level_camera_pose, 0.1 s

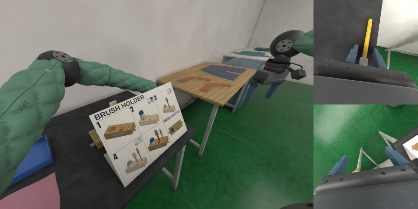R 449 257 447, 0 100 0, -96 0 -27, 110. L -99 492 799, -47 74 48, 72 0 70, 42. Base. Camera 507, 0 55 84, 100 0 0
R612564362500600500404500473110 L475623450453574548572500570042 B500500500

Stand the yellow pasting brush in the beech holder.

L475623450453574548572500570002
